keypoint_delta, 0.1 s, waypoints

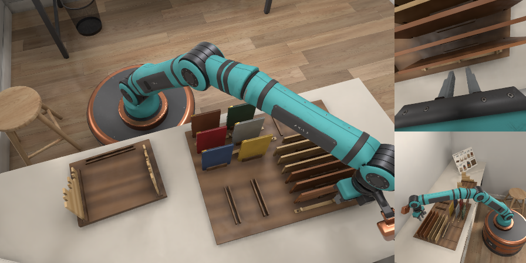R 415 843 265, 0 100 0, 97 0 24, 26. Base. Camera 930, -1 86 50, 100 1 0

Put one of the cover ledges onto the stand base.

R501508500501499501501499501 B500500500
